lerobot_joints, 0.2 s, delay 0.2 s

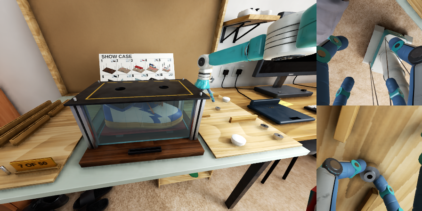R joints 52 59 -57 45 85 -74 -143, 515 -565 20, 0 0 -100, -72 70 0, 18, tips 0 -15 122, 81 0 120, 0 16 123, -82 0 119. L joints 87 89 -76 125 -76 84 28, 366 333 260, 1 0 -100, 89 -45 1, 67, tips 0 41 127, 43 0 127, 0 -40 127, -43 0 127. Torso joints 437. Base. Head -32 29. Camera 154 -48 297, 74 -47 -48, -53 -85 0
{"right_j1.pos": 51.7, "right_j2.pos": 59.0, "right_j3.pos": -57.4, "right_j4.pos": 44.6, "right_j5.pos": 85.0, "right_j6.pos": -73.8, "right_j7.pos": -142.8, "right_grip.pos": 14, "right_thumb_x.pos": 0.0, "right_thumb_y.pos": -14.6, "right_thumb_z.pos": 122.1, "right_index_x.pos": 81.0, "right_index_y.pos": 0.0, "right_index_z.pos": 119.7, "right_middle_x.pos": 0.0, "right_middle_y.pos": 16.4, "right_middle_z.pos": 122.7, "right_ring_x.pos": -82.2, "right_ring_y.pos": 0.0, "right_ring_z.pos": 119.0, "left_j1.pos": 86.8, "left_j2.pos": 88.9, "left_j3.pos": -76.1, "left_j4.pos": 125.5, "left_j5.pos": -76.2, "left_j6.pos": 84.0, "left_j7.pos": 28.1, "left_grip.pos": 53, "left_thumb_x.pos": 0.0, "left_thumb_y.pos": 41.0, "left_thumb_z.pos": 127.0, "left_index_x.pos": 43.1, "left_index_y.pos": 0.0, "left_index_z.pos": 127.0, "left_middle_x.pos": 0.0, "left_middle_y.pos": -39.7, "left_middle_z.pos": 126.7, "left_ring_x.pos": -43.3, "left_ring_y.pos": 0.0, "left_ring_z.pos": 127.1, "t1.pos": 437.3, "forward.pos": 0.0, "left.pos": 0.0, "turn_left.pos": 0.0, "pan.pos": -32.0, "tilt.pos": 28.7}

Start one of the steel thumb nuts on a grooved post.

{"right_j1.pos": 51.7, "right_j2.pos": 59.0, "right_j3.pos": -57.4, "right_j4.pos": 44.5, "right_j5.pos": 85.0, "right_j6.pos": -73.8, "right_j7.pos": -142.8, "right_grip.pos": 2, "right_thumb_x.pos": 0.0, "right_thumb_y.pos": 0.2, "right_thumb_z.pos": 113.2, "right_index_x.pos": 80.1, "right_index_y.pos": 0.0, "right_index_z.pos": 120.1, "right_middle_x.pos": 0.0, "right_middle_y.pos": -7.1, "right_middle_z.pos": 109.2, "right_ring_x.pos": -77.4, "right_ring_y.pos": 0.0, "right_ring_z.pos": 120.8, "left_j1.pos": 86.8, "left_j2.pos": 88.9, "left_j3.pos": -76.1, "left_j4.pos": 125.5, "left_j5.pos": -76.2, "left_j6.pos": 84.0, "left_j7.pos": 28.2, "left_grip.pos": 100, "left_thumb_x.pos": 0.0, "left_thumb_y.pos": 72.4, "left_thumb_z.pos": 123.5, "left_index_x.pos": 90.1, "left_index_y.pos": 0.0, "left_index_z.pos": 113.0, "left_middle_x.pos": 0.0, "left_middle_y.pos": -72.7, "left_middle_z.pos": 123.7, "left_ring_x.pos": -92.6, "left_ring_y.pos": 0.0, "left_ring_z.pos": 111.8, "t1.pos": 437.3, "forward.pos": -0.1, "left.pos": 0.0, "turn_left.pos": 0.0, "pan.pos": -31.9, "tilt.pos": 28.7}
